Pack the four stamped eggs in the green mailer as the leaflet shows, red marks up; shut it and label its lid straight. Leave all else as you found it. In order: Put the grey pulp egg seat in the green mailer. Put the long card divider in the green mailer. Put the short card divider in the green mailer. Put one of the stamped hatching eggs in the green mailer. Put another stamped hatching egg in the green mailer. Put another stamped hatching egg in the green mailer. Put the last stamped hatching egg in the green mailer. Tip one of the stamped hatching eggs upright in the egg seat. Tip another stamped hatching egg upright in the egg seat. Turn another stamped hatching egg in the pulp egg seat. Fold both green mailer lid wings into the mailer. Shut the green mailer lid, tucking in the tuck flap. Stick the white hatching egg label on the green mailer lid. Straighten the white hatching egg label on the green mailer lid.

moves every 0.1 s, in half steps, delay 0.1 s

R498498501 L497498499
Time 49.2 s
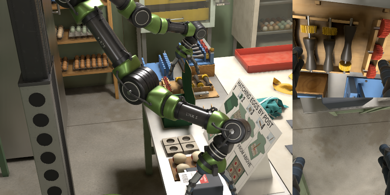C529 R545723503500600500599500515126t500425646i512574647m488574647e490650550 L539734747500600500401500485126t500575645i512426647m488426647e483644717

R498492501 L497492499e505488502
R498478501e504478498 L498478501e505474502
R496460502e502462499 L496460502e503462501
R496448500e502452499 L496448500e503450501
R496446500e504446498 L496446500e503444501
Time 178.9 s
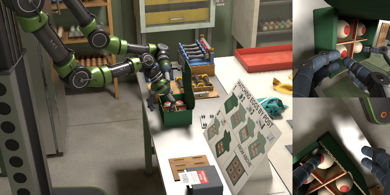C529 R508741666501600500408501538071t500455645i512543646m488543647e423674621 L517734695510574434510433426004t500511645i512490646m488490647e433671721

R497500513 Li500496502
R497500513t500505500
R499500512
R499500512t500504500
R499500512
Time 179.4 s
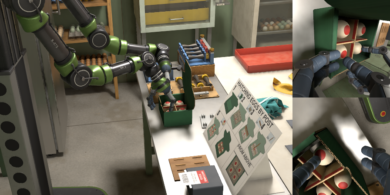C529 R508741668501600500408501538071t500455645i512543646m488543647e424673622 L517734696510574434510433426004t500511645i512490647m488490647e433671721

R497502513t500504500
R497502513
R496502511
hold
hold
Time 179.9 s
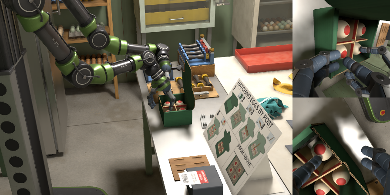C529 R508741671501600500407501538069t500457645i512543646m488543647e425672624 L517734696510574434510433427004t500511645i512490647m488490646e433671721

R498494501
R499486498t500501501
R499474498
R499466498t500499500
R499472498t500498500
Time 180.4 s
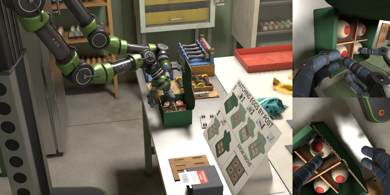C529 R508739672500600500407500538068t500458646i512543646m488543647e425672624 L517734696510574434510433427004t500511645i512490647m488490646e433672721

Rt500498499
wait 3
Lm500493503
hold
hold
Lm500493503
hold
hold
R478496488490500503500t500492500i500508500m500508500
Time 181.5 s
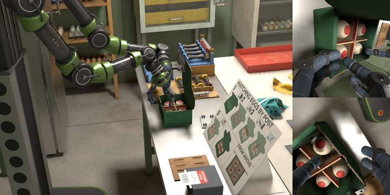C529 R508735672500600500407500538070t500456645i512543646m488543647e425672624 L517734696510574434510433427004t500511645i512490647m488490647e433671721

R458496479480500505500t500483500i500517500m500516500
R441504472475500508500t500478500i500522500m500523500 Lm500493502
R440518470476500510500t500480500i500521499m500521499
R457532477482500509500t500487500i500513500m500513499
R478542487
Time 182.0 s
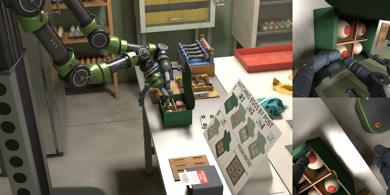C529 R499737667495599486407501538119t500431646i512567647m488568647e422673623 L517734696510574434510433427004t500511645i512490647m488490647e433671721

R493544495i500502500
R499540498
R500530500
R499520498
R500510500 Lm500492502
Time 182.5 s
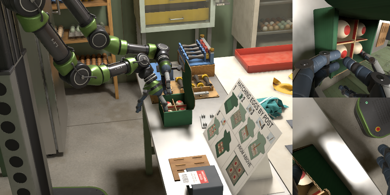C529 R498745666493598484407500538126t500428646i512571647m488571646e422673624 L517734696510574434510433427004t500511645i512490647m488490647e433671721

R501502502 Li500495501
R502496504
R502492504
R502492504
R502490504 Li500495502
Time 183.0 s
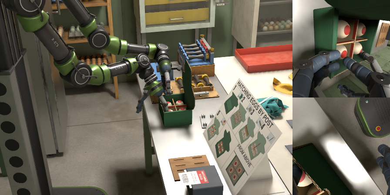C529 R498745667494598484407500538126t500428646i512571647m488571646e423672625 L517734696510574434510433427004t500511645i512490646m488490646e433671721

R502490504
R502490504
R502490504
R503490505 Lm500493503
R503490505
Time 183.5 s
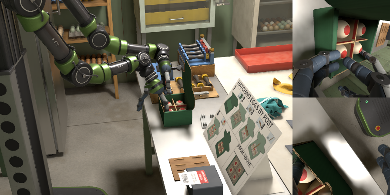C529 R499744668493598484407500538126t500428646i512571647m488571646e424672626 L517734696510574434510433427004t500511645i512490646m488490646e433671721

R503492505
hold
R498496501
R497492499
R497484499
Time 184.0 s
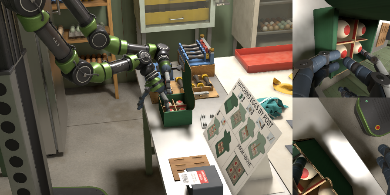C529 R499742669493598484407500538126t500428646i512571647m488571646e424671627 L517734696510574434510433427004t500511645i512490646m488490647e433671721

R499472498
R499466498 Li500496502
R499474498
R499486498
hold
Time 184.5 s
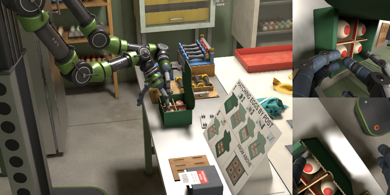C529 R499737669494598484407500538126t500428646i512571647m488571646e424672626 L517734696510574434510433427004t500511645i512490647m488490647e433671721

hold
R499498498
hold
R499490498 L496496497
R499484498 L496486497
R499480498 L496470497
R498478496502504499500t500504500i500496500m500495500 L500454500501500497500t500504500i500495500m500491501
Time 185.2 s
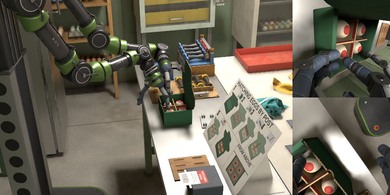C529 R499736669493598484407500538126t500428646i512571647m488571646e424672626 L517734696510574434510433426006t500511645i512488648m488488648e433672721

R500470491513522503500t500512500i500488500m500488500 L505438511507498483500t500512500i500490499m500490499
R505464484524542508500i500488500m500488500 L513432521514498466500t500520500i500483499m500485498
R510468479534558510500t500511500i500489500m500488500 L517440529520498452500t500525500i500477499m500480498
R512476478537564511500t500511500i500489500m500488500 L519452533525500443500t500524500i500477499m500479499
R512486480536566513500t500511500i500488500m500488500 L520458535526498440500
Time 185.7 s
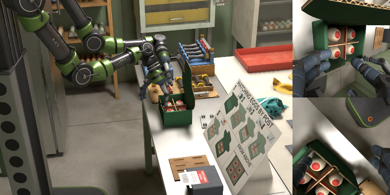C529 R500730668489599497417492555100t500440646i512558647m488557647e425672624 L519722699522576439501437422042t500530646i512471647m488470647e426675719

R515488481534566514500t500510500i500490500m500495500 L520456539526498440500
R516488483534568514500t500504500i500495500m500495500 L516450541526498440500
R516488483532568515500t500504500i500497500 L514448540527498442500
R515488481532568515500i500498500m500496500 L520456530527496446500
R515488481530568516500i500499500m500499500 L525468519524496454500
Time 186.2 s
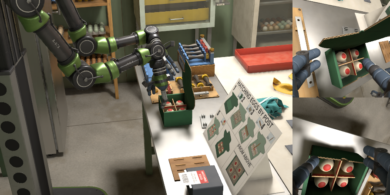C529 R504727665486594530455467583077t500452646i512546647m488546647e429672619 L524712708556569454478459412073t500546646i512456646m488456647e416678717

R515490481530568519500t500502500i500497500m500497500 L522484507516498470500
R513490482529566521500t500500499i500499500m500501500
R512492483530566523500m500501500
R509492487529566526500t500499500i500501500m500501500 L499498498
R505494488529566526500
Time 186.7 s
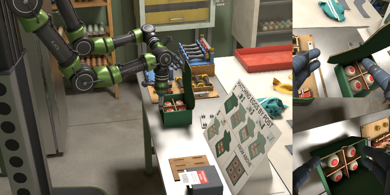C529 R507725662495583555505445583073t500454645i512544647m488545647e431672613 L529708711571559462472474408073t500546646i512456646m488455647e414679716

R503494492528564528500
R504496494528564528500
R504494496527564531500
R506494495528564533500
R509492495528564533500
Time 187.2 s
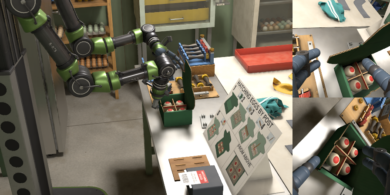C529 R509724661511571570553436556074t500453646i512545647m488545647e429674608 L528708711571559462472474408073t500546646i512456646m488455647e413679716

R514490493528564533500
R521488492525564532500
R525484487525564532500
R529482483526564534500
R536476477526564534500
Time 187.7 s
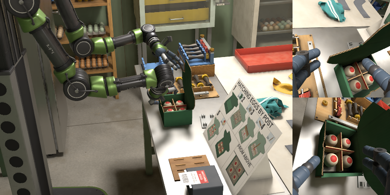C529 R513721660530561573584447510074t500453646i512545647m488545647e427675604 L528708711571559462472474408073t500546646i512456646m488455647e413679716

R540474473526564534500
R541470470527562536500
R541470466527562536500
R542468463530560537500
R543466460531558538500
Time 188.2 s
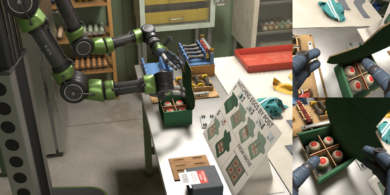C529 R523716654548558566588473460074t500453646i512545647m488545647e425676601 L528708711571560462472474408073t500546646i512456646m488455647e414679716

R543466460533556539500
R544466462534554541500
R547474469534552541500
R548482480532546537500
R535490489523530524500
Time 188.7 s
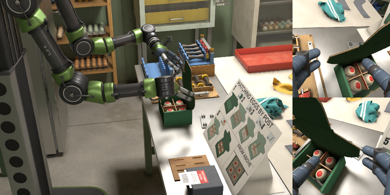C529 R533709646557559558565512425074t500453646i512545647m488545647e426676598 L528708710571560462472474408073t500546646i512456646m488455647e414679716

R518494495
hold
hold
hold
hold
hold
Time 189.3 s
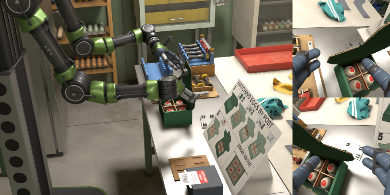C529 R538708644558559556553526419074t500453646i512545647m488545647e428675598 L528708711571560462472474408073t500546646i512456646m488455647e413679716

hold
L500500500
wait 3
R509512518 L512510489502500499500
R520524535498500501500t500503500i500498500m500498500 L528522479i500501500
R527532545t500504500i500497500m500497500 L537532470t500495500i500504500m500503500
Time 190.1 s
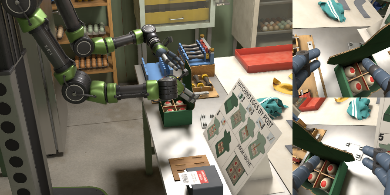C529 R538709646558559556553526419074t500453646i512545647m488545647e428675598 L530709710571559462472474408073t500546646i512456646m488455647e414679716

R529532544t500503500m500497500 L538532469t500497500
R518524536t500503500i500498500 L528522470t500497500
R509512527t500508499i500494499m500494499 L517510476t500492499i500507500m500507499
R500502518t500505500i500495500m500495500 L504504482t500495500i500504500m500505500
R496498511t500502500i500498500m500498500 L500500487t500496500i500504500m500505500
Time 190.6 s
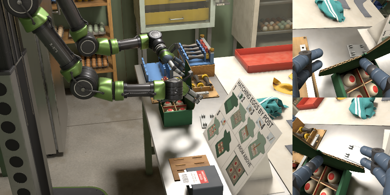C529 R543715654557560556553525419061t500461645i512540646m488540646e435672601 L537715704571560462472474408060t500539645i512462646m488461646e419677716

R496498506t500507499i500494500m500494500 Lt500496500i500504500m500504500
R497500504500502500500t500503500i500498500m500498500 L499498494t500490498i500508499m500507499
R495498503502508499500t500509498i500493499m500493499 L496498496499492498500t500501500i500500501m500501500
R492498502502518499500t500497500i500501500m500500501 L494498496499482498500i500498500m500499500
R489498501500524500500t500496501 L489498496499476498500t500506501m500497500
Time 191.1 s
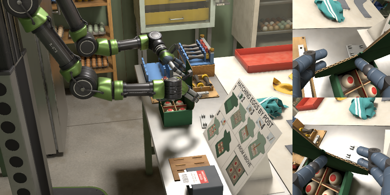C529 R543715655559559555550526418049t500468644i512534646m488535646e434672602 L537715702572559464474474407050t500534645i512467647m488466646e419678716

R487498500500528500500 L487498496500472500500
R484498499500532500500 L486498494500468500500i500499500m500499500
R483498502500538500500t500501500i500499500m500499499 L485498492500462500500t500499500i500501500
R483498502502538499500m500498499 L486498494500462500500t500493499i500505500m500505500
R485498501502534499500t500506499i500496500m500495499 L487498493499466498500t500487498i500509499m500510499
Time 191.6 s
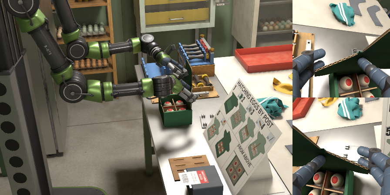C529 R541715655570560539530525408056t500463646i512536646m488537647e424676602 L535715702578559481496474403057t500538645i512465646m488463646e408680712

R488498499502530499500t500510498i500493499m500492499 L489498496499470498500t500483497i500512498m500513498
R489498501500528500500t500513497i500491498m500490498 L490500494500472500500t500490498i500507499m500509499
R488500504500534500500t500511498i500492499m500491499 L489500492500466500500t500494499i500506499m500509499
R484500504500540500500t500508499i500492499m500490499 L486500489500460500500t500498500i500504500
R482500505500542500500i500495500 L484500490500458500500t500501501i500501501m500504500
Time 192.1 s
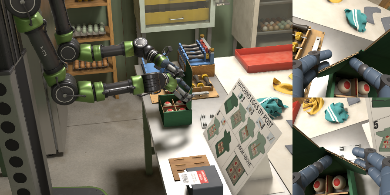C529 R539715655577560522507526404034t500477643i512526645m488529646e415679603 L533715701580559500519474405030t500522643i512477645m488473646e399681709

R480500505499540498500t500503500i500496500m500492499 L484500490499460498500t500504502i500498501m500501501
R479498508501528497500t500493503i500504502m500500501 L483500488499472498500t500505502i500495501m500499501
R476498510t500494503i500501502m500502501 L479500486t500501502i500500501
R475500508500498500500t500501500i500499500m500497500 L477502485500502500500t500497500i500504500m500504499
R475502508500486500500t500510497i500492498m500491498 L478502482502514499500t500490497i500509498m500509498
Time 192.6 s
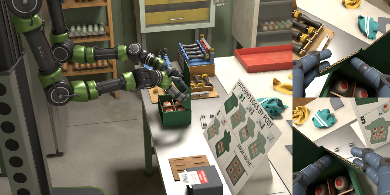C529 R535715656580559505487526404034t500475645i512525647m488528647e408680604 L529715699579559517539474412034t500525645i512475646m488473647e392682708

R475502508500476500500t500515495i500489497m500487497 L480502483502524499500t500486495i500512497m500514497
R478502509500472500500t500509497i500493498m500490497 L482502482500528500500t500492497i500507498m500510497
R479502513500468500500t500505499m500492498 L485500483500532500500t500493498i500507498m500511497
R482500514500466500500t500502499i500498499m500493498 L486500482500534500500t500495499m500509498
R488500511500474500500t500506499i500494499m500489498 L491500487500526500500t500494499i500506499m500510498
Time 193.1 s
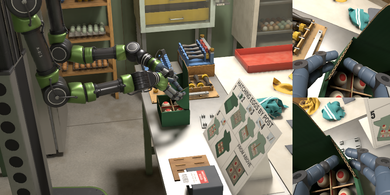C529 R530716659578559519505526403012t500488641i512515644m488520645e406681602 L525716696581559503522475406010t500511641i512487643m488481645e390682708

Ri500494499 L494498492t500495499i500505499m500510498
Rt500505499i500494499m500491498 Lt500496499i500505499m500509497
Rt500502500i500497500 Lt500496499i500505499m500508498
Rt500503500i500496500m500493498 Lt500495499m500508498
Rt500504499i500496499m500492498 Li500505499
Rt500505499i500495499m500491498 Li500506499m500509498
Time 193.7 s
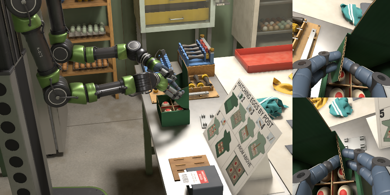C529 R529716660576560526513525404001t500494641i512509644m488514645e407681602 L525716694581559496514475404000t500507641i512492643m488487645e391682708

Rt500506498i500494498 Lt500494498m500509497
Rm500491497 Li500507498m500510497
Rt500507497i500494498m500490497 Lt500493497
Ri500493498
Rt500507497m500489496 Lt500492496i500508497m500511496
R496502502502506499500t500508496i500492497 L500502496500496500500t500491496
R496506506501510497500m500489496 L499506494499490498500
R491510509503512487500t500509496 L495512489500488487500
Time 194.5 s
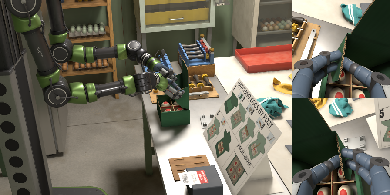C529 R529716660576559526512525404000t500494641i512508644m488513646e407681602 L525716694581559496514475404000t500506642i512493644m488488646e391682708

R484516508503510476500 L487518488503488474500
R475524504505506466500 L477526489507494465500
R468532498504500460500 L470532493510500461500
R468536494499500458500 L468538494514502461500
R469540491490500458500 L470540497519500463500
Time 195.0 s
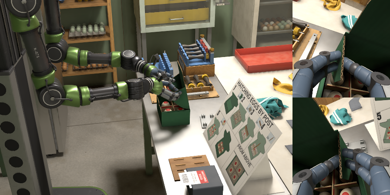C529 R526719661587544522511526404000t500494642i512509644m488512645e401681601 L522719692590544503515475404000t500507642i512492644m488489645e385681708

R475540490486500460500 L473540500523500466500
R478540488486496463500 L477540503524502468500
R483538488488494463500 L480538505522506469500
R486534489490494467500 L483534506520506472500i500509497m500508497
R491522491493496477500m500492497 L489524505512506480500
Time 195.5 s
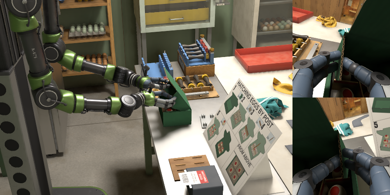C529 R521726659596519522519514403000t500494642i512509644m488511645e398681600 L516726693598518506508486401000t500507642i512492644m488490645e382681708

L495512503
L498504501
Rt500507497i500493498m500493498
Rt500509496i500491497m500492497
Rt500507497i500493498m500493498
Rt500503499i500498499m500498499
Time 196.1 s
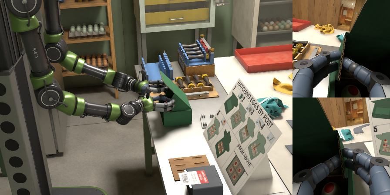C529 R520728658597509523522509403000t500493642i512510645m488512646e400681600 L515728693600509504505491401000t500506642i512492645m488489646e384681708

Rt500499500i500501500m500501500
Rt500498500i500502500m500502500
Ri500502500m500502500
hold
R495498498t500497500i500503500m500503500
R482494491t500485502i500513501m500512500
R465490484t500477503i500520502m500518501
R453488479t500480502
R450486476t500487501i500511501
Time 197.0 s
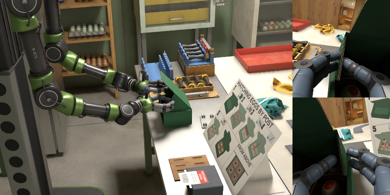C529 R517728657597510523522508403026t500479644i512522646m488523646e397682599 L515728693600509504505491401000t500506642i512492645m488489646e384681708

R449486474m500504500
R451482478499496498500 Lt500490495i500510496
R461460490491484491500
R476434505480468483500i500501500
R488424515468456480500
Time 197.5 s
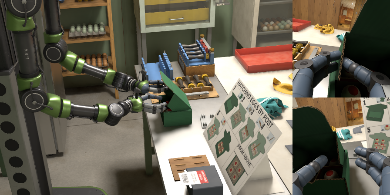C529 R507724653596509526525507403048t500467645i512532647m488532647e385681595 L515728693600509504505491401000t500506642i512492645m488489646e384681708

R491428518458452483500
R494440514449454488500
R498444510444458490500
R504446507438462493500
R511442508436468494500
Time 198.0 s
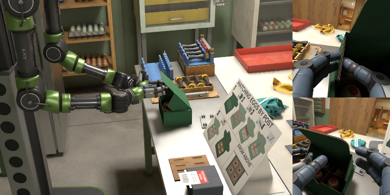C529 R505709657584511553554475420049t500467645i512533647m488533647e385681596 L515728693600509504505491401000t500506642i512492645m488489646e384681708

R521436514436472492500
R527428522435476490500
R534424532434480489500
R539426541431484488500
R546440546429492489500
